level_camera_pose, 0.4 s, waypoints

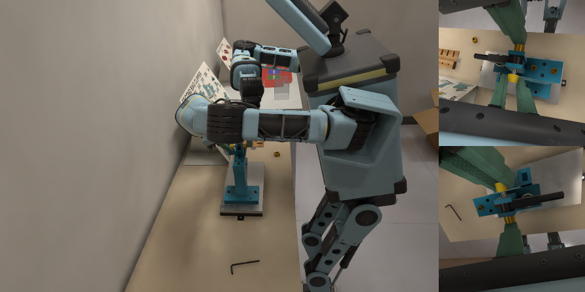R 45 607 1006, -9 98 -16, 14 17 97, 0. L -31 617 1015, 53 82 22, -14 34 -93, 17. Base. Camera 851, -6 52 86, 99 11 0
R511652502491598484514517597000 L492654504553582522486534407017 B500500500

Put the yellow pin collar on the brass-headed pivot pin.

L493654504553582523487534407000
